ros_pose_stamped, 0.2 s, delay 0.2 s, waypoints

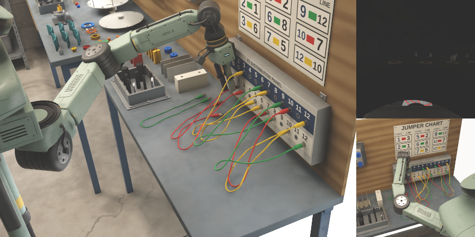R 833 66 121, 16 -16 -97, -6 -99 16, 16. Base. Camera 177 -955 829, 34 75 -56, 88 -46 -9
pose: {position: {x: 0.8330, y: 0.0662, z: 0.1211}, orientation: {x: 0.993, y: -0.025, z: 0.084, w: 0.080}}
gripper: {position: 0.0160}
base: {forward: 0.0000, left: 0.0000, turn_left: 0.000}

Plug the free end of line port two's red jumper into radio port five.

pose: {position: {x: 0.8281, y: 0.0705, z: 0.1273}, orientation: {x: 0.993, y: -0.025, z: 0.084, w: 0.080}}
gripper: {position: 0.0178}
base: {forward: -0.0003, left: 0.0002, turn_left: 0.000}
